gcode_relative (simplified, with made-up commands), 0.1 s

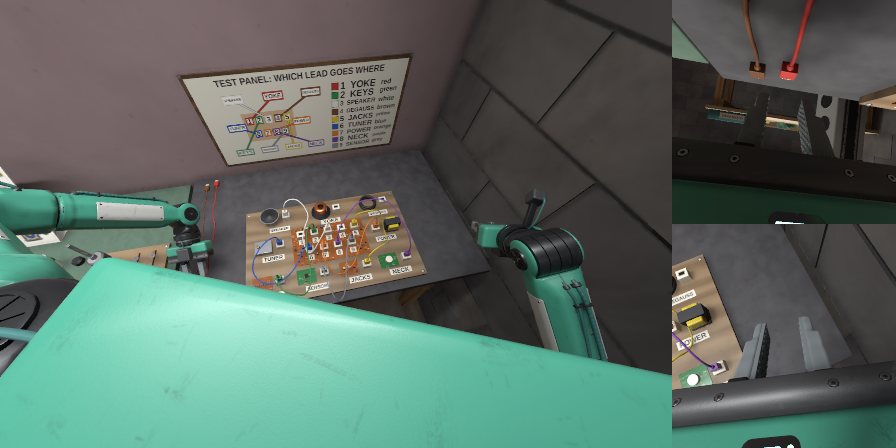R 499 -302 239, 70 0 -71, 10 -99 10, 30. L 249 477 55, -73 -31 -61, 39 -92 0, 30. Base. Camera 121 15 737, 52 11 -85, 20 -98 0

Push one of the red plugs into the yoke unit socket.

T2 G91 G1 X-5.0 Y-2.4 Z-7.6 A0.4 B0.2 C0.5 S29.8
